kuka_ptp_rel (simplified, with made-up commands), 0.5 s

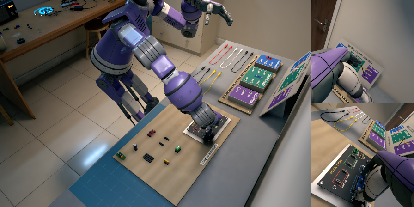R joints -40 129 10 68 10 51 65, 502 -405 55, 1 1 -100, 42 91 1, 25, tips 15 20 124, 15 75 126, 7 43 69, -10 42 61. L joints 73 15 -25 139 28 -102 100, 475 3 364, 34 -81 -48, -92 -38 0, 96, tips 15 12 123, 21 -106 124, 4 -106 125, -13 -107 122. Torso joints 433. Base. Camera 477 -1101 864, -21 69 -70, 96 26 -4

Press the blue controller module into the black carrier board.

R: GRIP(26.2)
R: SET_thumb({thumb_x -0.6, thumb_y -6.2, thumb_z 0.6})
R: SET_index({index_x -1.1, index_y 7.6, index_z 1.3})
